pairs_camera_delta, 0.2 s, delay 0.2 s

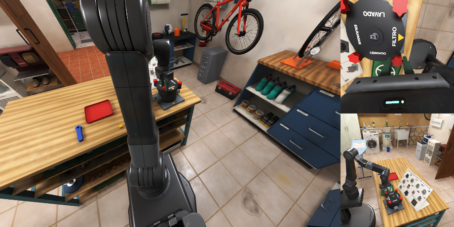R -35 -163 714, 0 67 74, 68 55 -49, 30. Base. Camera 586, 0 -67 -74

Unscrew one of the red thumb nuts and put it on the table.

position x=-1 y=-2 z=-3 rotation rx=-0.2 ry=-1.0 rz=-1.1 grip=-30 | base forward=+0 left=+0 turn_left=+0.0
